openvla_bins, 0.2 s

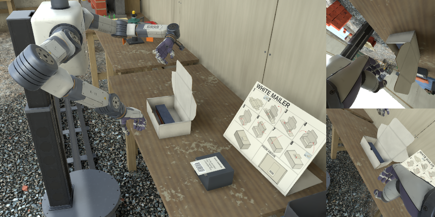R -130 87 1284, 6 81 58, 65 -47 60, 32, tips 15 23 124, 20 70 126, 4 70 126, -12 71 121, -28 73 109. L 28 -258 1617, 22 55 -81, 79 -58 -18, 24, tips 15 -27 124, 21 -66 125, 4 -66 125, -12 -68 122, -27 -69 109. Base. Camera 883, 1 -86 -52

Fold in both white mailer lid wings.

128 128 128 128 128 128 86 128 128 128 128 128 128 128 128 128 128 128 128 128 128 128 135 131 124 128 128 128 65 128 128 128 128 128 128 128 127 128 128 128 128 128 128 128 128 128 128
